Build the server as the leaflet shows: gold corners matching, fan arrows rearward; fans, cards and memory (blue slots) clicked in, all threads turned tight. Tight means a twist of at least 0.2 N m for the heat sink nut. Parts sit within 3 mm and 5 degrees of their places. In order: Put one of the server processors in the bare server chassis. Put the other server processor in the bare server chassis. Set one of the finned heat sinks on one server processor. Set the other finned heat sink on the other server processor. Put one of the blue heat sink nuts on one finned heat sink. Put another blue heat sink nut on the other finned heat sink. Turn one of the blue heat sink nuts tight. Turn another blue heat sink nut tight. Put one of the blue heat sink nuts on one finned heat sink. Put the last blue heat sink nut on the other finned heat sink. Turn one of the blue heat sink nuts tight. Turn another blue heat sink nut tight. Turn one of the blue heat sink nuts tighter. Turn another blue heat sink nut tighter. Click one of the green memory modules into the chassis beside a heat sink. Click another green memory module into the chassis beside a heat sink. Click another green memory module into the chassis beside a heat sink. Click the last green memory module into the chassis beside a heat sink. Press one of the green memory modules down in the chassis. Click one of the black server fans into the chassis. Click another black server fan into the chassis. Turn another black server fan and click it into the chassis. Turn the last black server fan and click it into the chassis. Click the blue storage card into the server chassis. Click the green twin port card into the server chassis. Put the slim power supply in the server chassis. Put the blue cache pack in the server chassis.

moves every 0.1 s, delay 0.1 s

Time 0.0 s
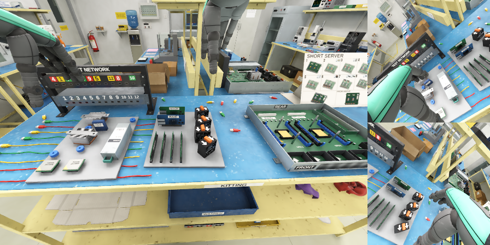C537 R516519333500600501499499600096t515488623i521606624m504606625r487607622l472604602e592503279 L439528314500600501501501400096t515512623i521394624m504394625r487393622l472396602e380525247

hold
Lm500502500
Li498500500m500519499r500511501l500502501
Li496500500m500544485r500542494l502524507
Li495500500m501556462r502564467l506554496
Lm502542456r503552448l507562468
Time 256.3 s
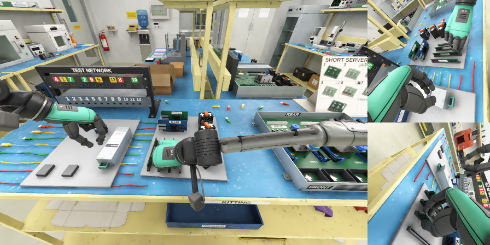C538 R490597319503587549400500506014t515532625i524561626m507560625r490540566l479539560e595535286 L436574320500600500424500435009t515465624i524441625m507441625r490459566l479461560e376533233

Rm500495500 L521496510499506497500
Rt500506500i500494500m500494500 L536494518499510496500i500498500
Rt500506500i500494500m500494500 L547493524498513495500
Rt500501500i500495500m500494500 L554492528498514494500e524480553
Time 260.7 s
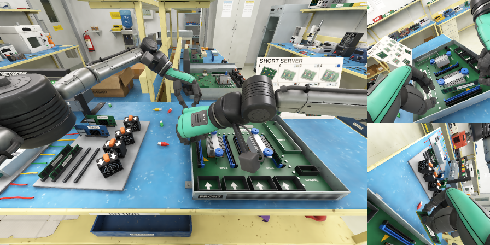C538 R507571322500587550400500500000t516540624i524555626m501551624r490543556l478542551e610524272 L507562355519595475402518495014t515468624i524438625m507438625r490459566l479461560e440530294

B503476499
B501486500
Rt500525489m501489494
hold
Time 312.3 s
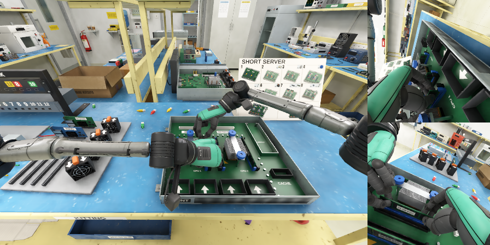C538 R521594347484595474401485504000t515540624i524554625m506554625r490543556l478542551e590543288 L522594319508582557400508502000t515460624i523447625m506447625r490457556l478458551e410546284

R501502500 L500503499
R501504500 L500505499
R501506500 L500506499
R501508500 L500507499
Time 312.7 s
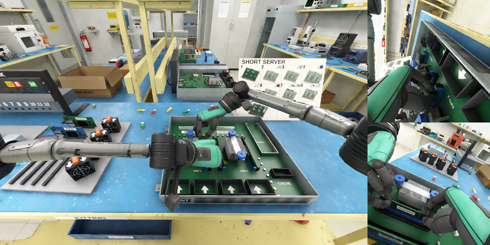C537 R521594347484595474401485504000t515540624i524554625m506554625r490543556l478542551e590544288 L522595319508582557400508502000t514460624i523447625m506446625r490457556l478458551e411547284

R500510501 L500509499
R500511500 L500511499
R500512500 L499512499e501502501
Re500500500 L500509500
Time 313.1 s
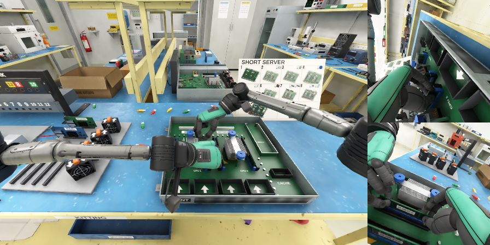C537 R521596348484595474401485504000t515540624i524554625m506554625r490543556l478542551e589545289 L522596320508582557400508502000t513460624i523447625m506447625r490457556l478458551e411548284

hold
R500505500 L500505500t505476490i498511495
R500502500 L500502500
R500500500 L500501500
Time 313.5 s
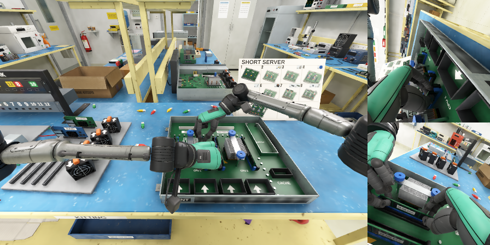C537 R521596348484595474401485504000t515540624i524554625m506554625r490543556l478542551e589544289 L522596320508581557400509502000t513461624i522447625m506447625r490457556l478458551e411547284

R500499500 L500499500
R500498500
L500498500
R500498500
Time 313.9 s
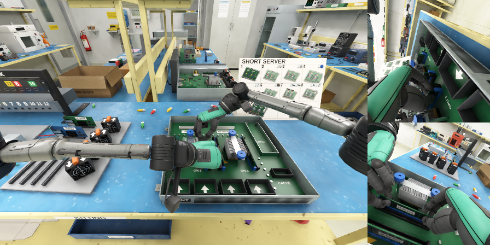C538 R521596347485595474401485504000t515540624i524554625m506554625r490543556l478542551e590544288 L522596319508582556400508502000t514460624i522447625m506446625r490457556l478458551e411547284

hold
L500498499
hold
Rt501517493i498492497m500491495 Lt502482493i499509496m500509495
Rt500506498i499497499m500497498 Lt501494498i500503499m500503499
Rt500499500i500501500m500501500 Lt500501500i500499500m500499500
Rt500499500i500501500 Lt500501500i499499500
Rt500498500i500502500m500502500 Lt500501500i499498500m499498500
R500499499t500498500i500502500m500502500 Lt500502500i499498500m500498500
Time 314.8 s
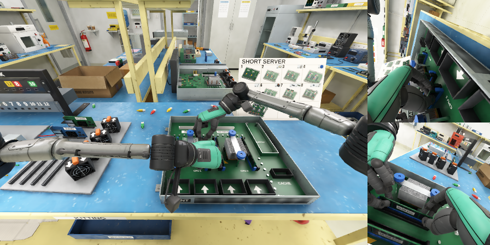C538 R521595347484595474401485504003t515538624i525556625m506556626r490543556l478542551e590544288 L522595319508582557400508502003t514463624i522445625m506445626r490457556l478458551e411546284

Li500498500m500498500
hold
Ri500501500m500502500r500498504l500498504 Li501498500m500498500r500502502l500501501
Rt500499500i499501500l500499503 Lr500501504l501502505
R500498500r500498507l501498506 L500499500t501501500r500503505l500502504
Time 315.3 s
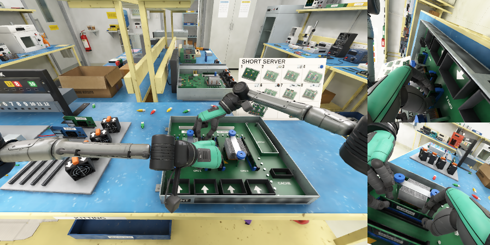C538 R521595347484595474401485504007t515536624i525558625m506558626r490542558l478541553e590544288 L522595319508582557400508502007t514464624i522442625m506442626r490458557l478459551e411546284

R500489500r500500504l500500503 L500491500i501499500r500501506l501502506
R501477500i500501500r500500502l500500503 L500480500
R506462500r500500502l500500502 L498465500499500501500r500499503l501500504
R512453500501501500500e510478496 L497456500498500502500r500500502l500500502
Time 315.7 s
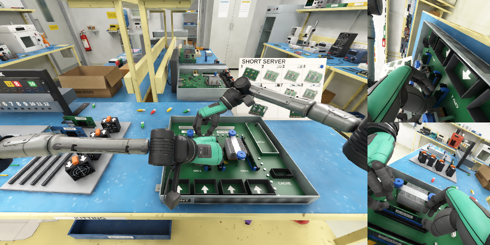C538 R521589347484595474401485504009t515535624i524558625m506559626r490541562l478540557e590542288 L521590319508582556400508502009t515465624i524441625m506441626r490460564l479461558e410544284

R519458500r500500502e512480494 L493458501495499504500r500500502
R524473500501501501500r500500502l501500501e513488493 L491468501493498506500l500500501
R517488500500500501500 L493481501494499505500
R507496501
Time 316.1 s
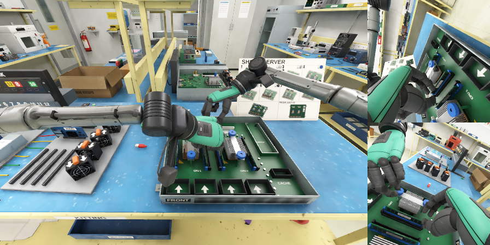C537 R529574348483596476401484505009t515535624i524559625m506559626r490541565l479540559e595535286 L518575319502586551400502500009t515465624i524441625m506441626r490460566l479461559e410533284

Rr500499501l500499501
hold
hold
hold
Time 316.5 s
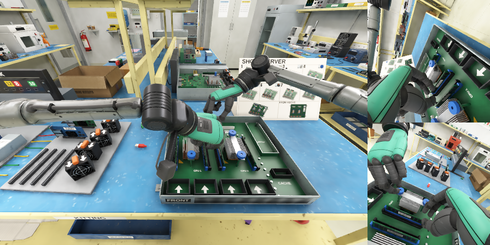C538 R530574348483595475401484505009t515535624i524559625m506559626r490540566l479539560e596534286 L518574319501587549400501501009t515465624i524441625m506441626r490460566l479461560e410531284

B500496500
B500486500
B500472501
B500459501
L506500500 B499451501
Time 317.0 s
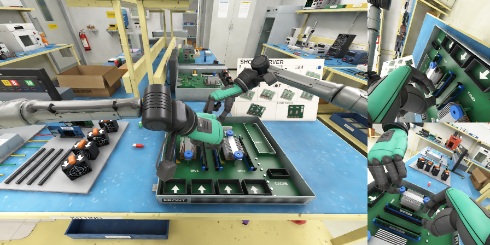C538 R530574348484596475401485504009t515535624i524559625m506559626r490540566l479539560e597534286 L518574319502587549400502501009t515465624i524441625m506441626r490460566l479461560e412531284

B499449500
R501499499 B499453501
B500463501
B500477501
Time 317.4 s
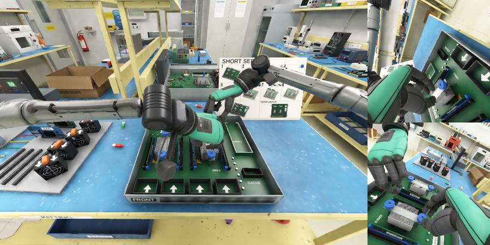C538 R530574348483595475401483505009t515535624i524559625m506559626r490540566l479539560e594534286 L518574319501587549400501501009t515465624i524441625m506441626r490460566l479461560e409531284

hold
hold
hold
hold
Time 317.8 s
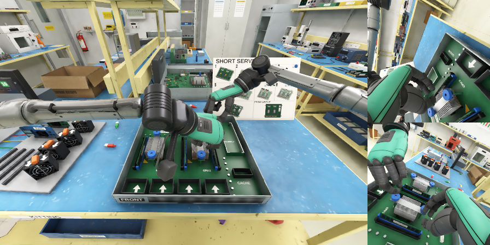C538 R530574347483595475401484505009t515535624i524559625m506559626r490540566l479539560e595534285 L518574319501587549400501501009t515465624i524441625m506441626r490460566l479461560e410531284

hold
hold
hold
hold
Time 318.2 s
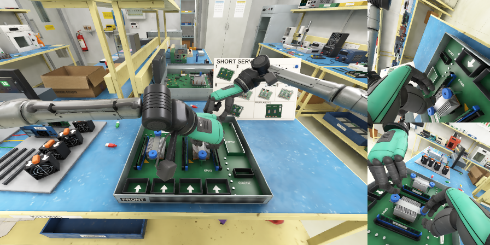C538 R530574348483595475401484505009t515535624i524559625m506559626r490540566l479539560e595534286 L518574319501587549400501501009t515465624i524441625m506441626r490460566l479461560e410531284

hold
hold
R501511499 L515505500
R501522499 L528511500
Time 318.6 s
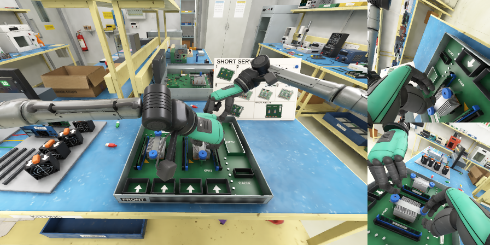C538 R530574348483595475401484505009t515535624i524559625m506559626r490540566l479539560e596534286 L518574319501587549400501501009t515465624i524441625m506441626r490460566l479461560e410531284

R501530499 L533522499
R501529500 L528530500
R500524499 L517530499501500500500
R499517499 L507522499
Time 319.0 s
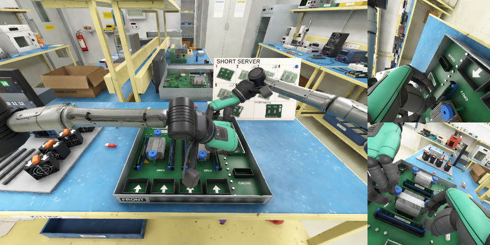C538 R530585347483595475401484505009t515535624i524559625m506559626r490540566l479539560e596539285 L529583319501587549400501501009t515465624i524441625m506441626r490460566l479461560e421536290

R499509499 L501511499
L500504499
hold
hold
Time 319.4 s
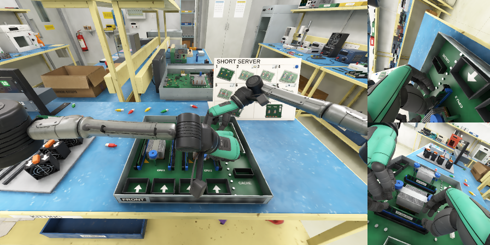C538 R530589347483595475401484505009t515535624i524559625m506559626r490540566l479539560e596542285 L531589319501587550400501500009t515465624i524441625m506441626r490460566l479461560e423539290

R501503500499501500500 L498503501499500500500e500497500
R501506501498501500500e497500502 L497506502498499501500
R501510501e496501503 L497510502
R500511501499500500500 L499512501
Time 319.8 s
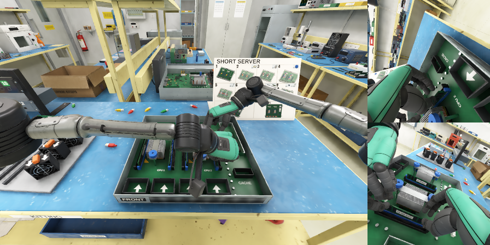C538 R531591347483595474401484506009t515535624i524559625m506559626r490540566l479539560e595542286 L531590319500587549400500500009t515465624i524441625m506441626r490460566l479461560e423539290

R500511500 L499512500
R500507500 L500508500
R500503500 L500504499
R500501500
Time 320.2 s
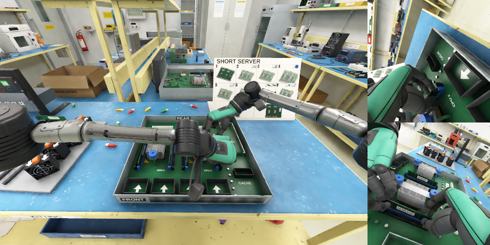C538 R531595347483595473401484506009t515535624i524559625m506559626r490540566l479539560e594543286 L530594320500588548400500499009t515465624i524441625m506441626r490460566l479461560e423541290

hold
hold
Rt500504500i500495500m500494499 Lt500496500i500505500m500505500
hold
Rt500504500i500495500 Lt500496500i500506500m500506500
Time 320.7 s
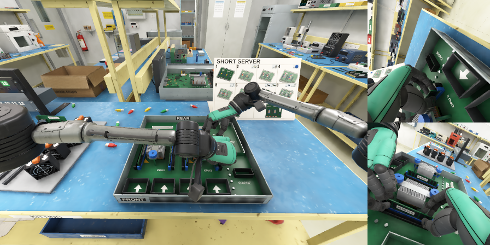C538 R531595348483595473401484506008t515536624i524558626m506558626r490540566l479539560e594543286 L530595320500588548400500500008t515465624i524442626m506442626r490460566l479461560e423541290

Rt500504500m501500500 Lt500496500i500506499m500501499
Rt501505499i499496499m500497499 Lt501495499i499504499m500504498
Rt502516493i498491496m499491495r500500498l501501498 Lt502484494i498508496m500509495r500500498l500500498
Rt503525487i496486493m499485492r500500497l501500497 Lt503474488i496513494m499514493r500500497l501500497
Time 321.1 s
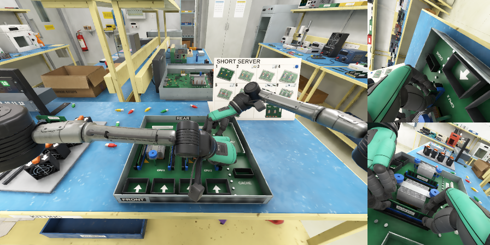C538 R530595348483595473401484506002t515539625i524555626m507556626r490540566l479539560e594543286 L531595320500588548400500500001t515462625i524446626m506445626r490460566l479461560e423541290

Rt504528486i496484493m499485491 Lt504471485i496515493m499515492
Rr500500497l501500497 L500501500t504471486i496516493m498515492r500500497l501499497
R501500500r500500497 L500502500t504472486r500500497
R501501500m496486492l501500497 L500504501l500500498
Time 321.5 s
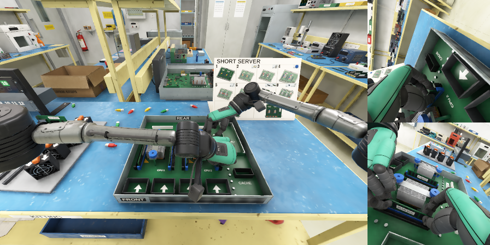C538 R531595348483595473401484506000t515540623i523554625m509554625r490540563l479539557e594543286 L531595319500588548400500500000t514460624i522446625m504446625r490460563l479461556e423541290

R500502499r500500497l500500498 L500507500r500500497l500500498
R500503499 L499509500
R500504500r500501497l500500498 L499510500r500499497l500499498
R500504500 L499510500
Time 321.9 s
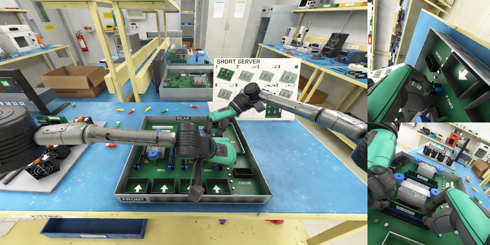C537 R531596348483595473401484506000t515540623i523554625m509554625r491540560l479539554e594544286 L531596320500587549400500500000t514460624i523447625m509447625r491460559l479460554e423542291

R500505500 L499511500
Rm496485492r499501499l500501499 L499512501t506471486i498514494r499499498l500499498
L499511501498500501500
R500504500 L499509501
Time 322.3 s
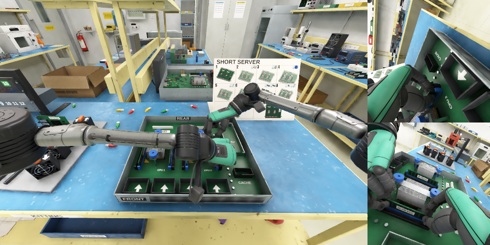C537 R531596348483595473401484506000t515540623i523554625m508554625r490541558l479539552e594544287 L531596320501587549400501500000t513461624i523448625m509447625r490459557l479459552e423543291

R500502501i498486494m499486493r500501499l500501499 L499505501
R500501501 L499502500
R500500501 L499500500
R501499501i496487494m503489494r500501499l500501500 L499500500
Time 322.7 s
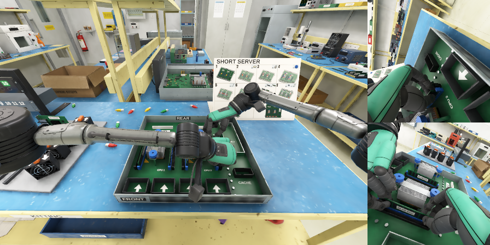C538 R530595348483595473401484506000t515540624i525553625m502553624r490542557l478541551e594544286 L531596320500588548400500500000t515461624i525448625m509447625r490458556l478459551e423542291

L499500500
Lt503471486i495515493r500499500
hold
hold
R500498500t503527486i495485493m502487493 L499499500
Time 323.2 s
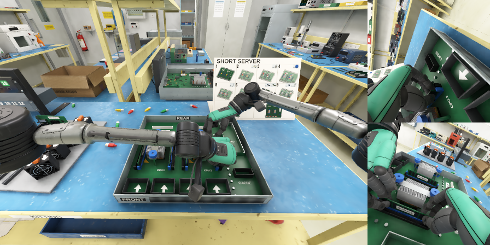C538 R531595348483595473401484506000t516541623i526554625m504553625r490543556l478542551e594544286 L531595320500588548400500500000t515460624i525447625m509447625r490458556l478459551e423542290

R500497500 L499498500
R500497499 L499497500
hold
hold
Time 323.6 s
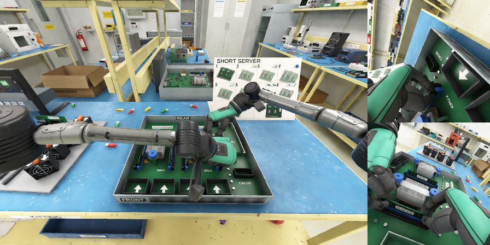C538 R530595347483595473401484506000t517540623i528553625m509554625r490543556l478542551e594544286 L531595319500588547400500500000t515460624i525447625m509447625r490457556l478459551e423542290

Rt500514494i496493497m497493496 Lt501485494i497508497m497508496
Rt501500500i499500500m500499500 Lt499500500i500501500m500501500
Rt500499500i500501500m500501500 Lt500501500i500499500m500499500
Rt500499500i501501500m501501500 Lt500502500i500499500m501499500
Rt500499499i501502499m500502499 Lt500502500i500499499m500499499
Rt500498499i501503499m500502499 Lt500503500i500498499m500498499
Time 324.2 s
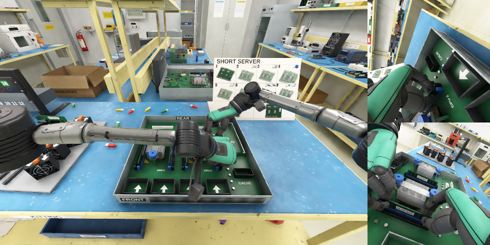C538 R531595348483595473401484506003t516538624i528555626m510556626r490543556l478542551e594544286 L531595320500588548400500500003t515462624i525444626m510444626r490457556l478459551e423542290

Rt500497500m500503499 Li500497499m500497499
Rt500499500m501502500 Lt500501500
Rt500499501i498502501m499502501r500500503l501498502 Lm499497500r500501502l500501501
Rt499499501i497501501m498501501r500499504l501497503 Li499499500m498499500r500501504l500501503
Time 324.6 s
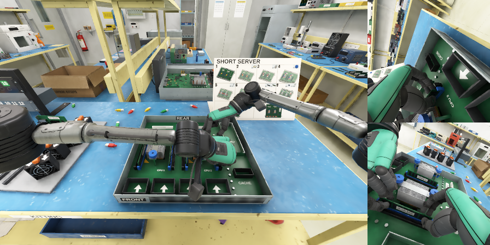C538 R531595348483595473401484506008t516536623i529558625m510559625r490543556l478542551e594544286 L530595320500588548400500500008t515465624i525442625m510441625r490457556l478459551e423542290

Rm497500500r500498507l500498505 Lm498500500r500503505l501503504
Ri497500500r500499504l500499503 Lt500501500m498501500r500501506l501501506
R500494500r500500504l500500502 L500494500r500500504l500500504
R500485500r500500502l501500502 L500483500r500500504l500500503
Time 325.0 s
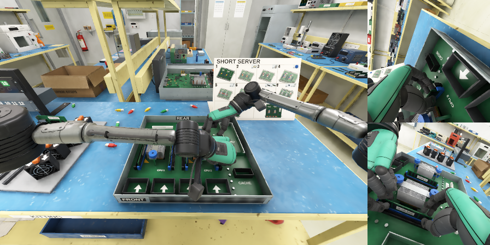C538 R531595348483595473401484506010t516535624i525559626m507559625r490541562l478539556e594544286 L530595320500588548400500500009t515465624i524441625m507441625r490460561l479461555e423542290

R497471500501499499500m499500500r500500502 L495469500499499500500r500500502l500500502
R490458500503497498500r500500502e497478503 L487457500498497500500r500500502
R475456501508494495500r500500502l500500502e489473507 L470459501496493500500l501500501
R456467503515489492500e477475512 L451474502493489499500r500500501e461485480
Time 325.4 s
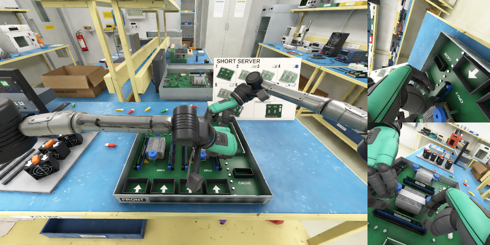C538 R529584348485595474401485504010t515535624i524559625m506559625r490541565l479539557e594539286 L528584320499588547400500498009t515465624i524441625m507441625r490460565l478461559e420536289

R448481503518487491500r500499501e470481513 L438489503490487499500e452494474
R453489504517488492500l500500501e473485510 L433495503489486498500e451498467
R470494502512492495500e482490506 L433497503489485498500
L434497503490485498500
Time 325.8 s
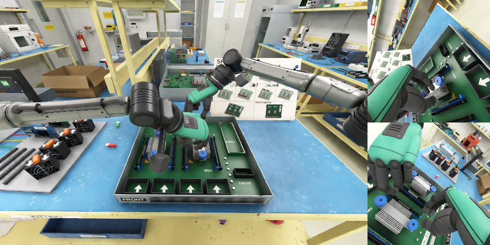C538 R512574350499600495401498486010t515535624i524559625m506559625r490540566l479539559e584530291 L505576320494593535402501481009t515466624i524441625m507441625r490460566l479461559e403532279

R499499500 L434496503490486498500
R501501500 L433498502490486498500
L432498503490485497500
L432498503490485496500
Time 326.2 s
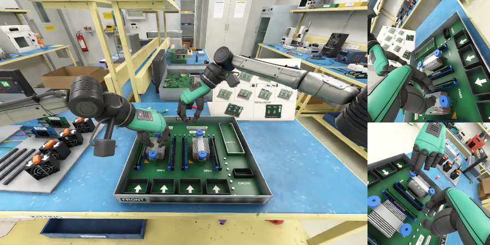C537 R508574350500600500401500483010t515535624i524559625m506559625r490540566l479539560e582529292 L478575320492598521408501462009t515466624i524441625m507441625r490460566l479461559e386534261

L432498503490485496500
L433498502491486496500
L440498502493488496500
L451498501494490496500
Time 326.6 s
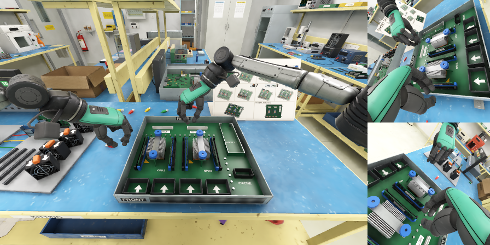C537 R508574350500600500401500483010t515535624i524559625m506559625r490540566l479539560e582529292 L450575321496600506418500443009t515466624i524441625m507441625r490460566l479461559e378535242

L468498501496493497500
L486499501
L497500500
hold
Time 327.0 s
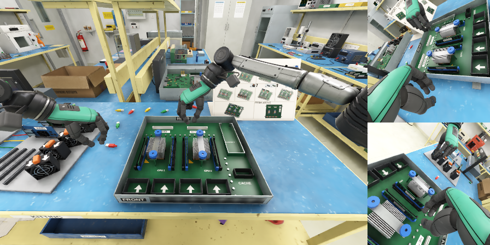C537 R508574350500600500401500483010t515535624i524559625m506559625r490540566l479539560e582529292 L436574321501600500424501435009t515466624i524441625m507441625r490460566l479461559e376535234

hold
B500502500
B500506500
B501513500
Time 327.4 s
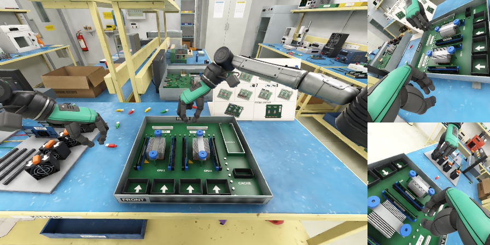C537 R508574350500600500401500483010t515535624i524559625m506559625r490540566l479539560e582529292 L436574321500600500424500435009t515466624i524441625m507441625r490460566l479461559e376535234

B502521500
B502529500
B502536500
B502542500
